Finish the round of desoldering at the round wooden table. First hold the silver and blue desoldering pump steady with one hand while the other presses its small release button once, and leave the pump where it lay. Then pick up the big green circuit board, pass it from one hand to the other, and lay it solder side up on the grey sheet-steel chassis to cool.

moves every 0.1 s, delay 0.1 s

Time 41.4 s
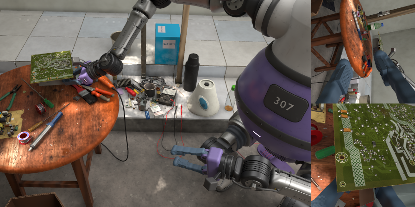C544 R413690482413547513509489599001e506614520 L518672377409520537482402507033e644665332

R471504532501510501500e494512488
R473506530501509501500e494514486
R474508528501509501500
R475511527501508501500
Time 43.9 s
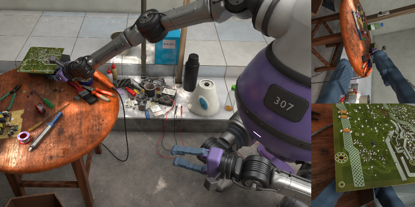C544 R390705508420546537536489592002e501636496 L518671377409520537482402507033e644665332

hold
hold
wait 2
R507498497
R515496495
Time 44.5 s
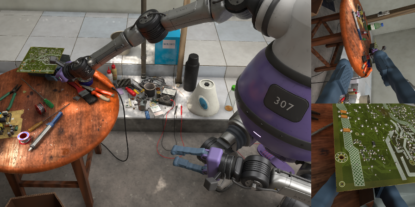C544 R390705508420546538537488592016e501636496 L518672377409520537482402507033e644665332

R519494495
R520494495
R522492495
R524488494
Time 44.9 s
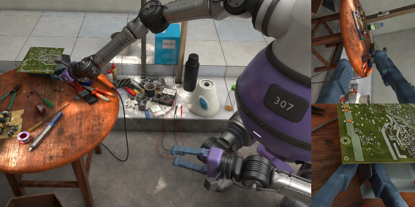C544 R397703506420546538536488592016e504631506 L518671377409520537482402507033e644665332

R525481492
R524475491500500499524
R524471490
R523471489500500500500
